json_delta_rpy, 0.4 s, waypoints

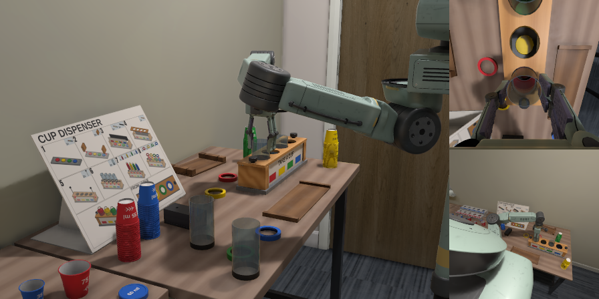R 650 -137 134, 0 1 -100, -100 4 0, 55. Base. Camera 125 1189 507, 42 -87 -26, -90 -44 -1

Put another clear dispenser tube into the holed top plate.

{"arm": {"position": {"x": -0.5, "y": -0.2, "z": -20.1}, "rotation": {"roll": 0.0, "pitch": -0.1, "yaw": -0.1}, "grip": 0.38}, "base": {"forward": 0.1, "left": 0.0, "turn_left": 0.0}}
